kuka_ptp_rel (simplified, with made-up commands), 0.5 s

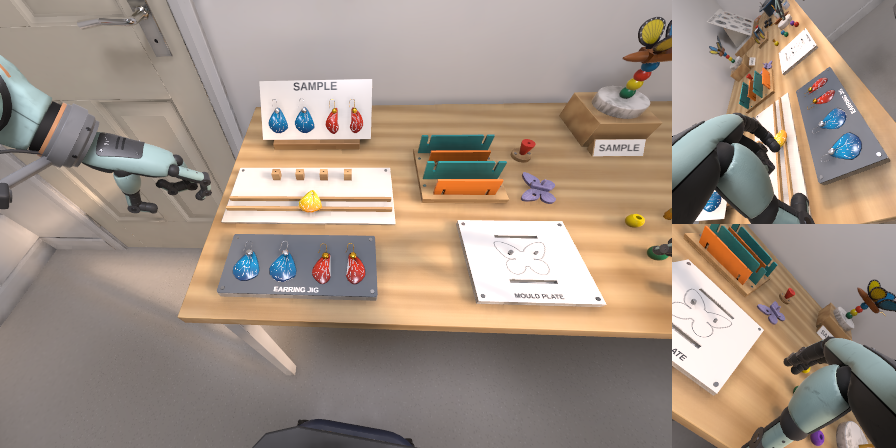R joints -16 86 41 136 95 -82 66, 418 -373 92, 0 0 -100, 100 0 0, 81, tips 13 -10 103, 18 89 104, 3 90 105. L joints 56 110 -32 125 145 -61 -16, 431 272 140, 0 0 -100, -44 90 0, 32, tips 13 -8 92, 13 -70 92, 6 -36 63. Torso joints 131. Base. Head 9 38. Camera 222 13 426, 58 12 -81, 14 -99 -4

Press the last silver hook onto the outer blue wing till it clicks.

END
